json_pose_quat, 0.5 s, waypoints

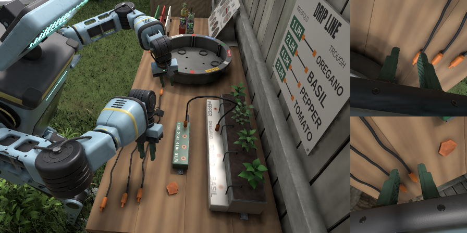R 508 -155 93, 7 -33 -94, 96 -25 16, 30. L 542 240 113, 10 16 -98, -97 -19 -13, 30. Base. Camera 626 -629 771, -4 71 -71, 100 7 2
{"right": {"position": [0.508, -0.155, 0.093], "rotation": [0.157, 0.787, 0.593, -0.073], "gripper": 0.030}, "left": {"position": [0.542, 0.240, 0.113], "rotation": [0.093, -0.772, 0.629, 0.011], "gripper": 0.030}, "base": [0.000, 0.000, 0.000]}

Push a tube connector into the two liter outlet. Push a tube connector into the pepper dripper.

{"right": {"position": [0.491, -0.229, 0.056], "rotation": [0.224, 0.677, 0.662, -0.230]}, "left": {"position": [0.502, 0.278, 0.052], "rotation": [0.198, -0.670, 0.690, 0.190]}}
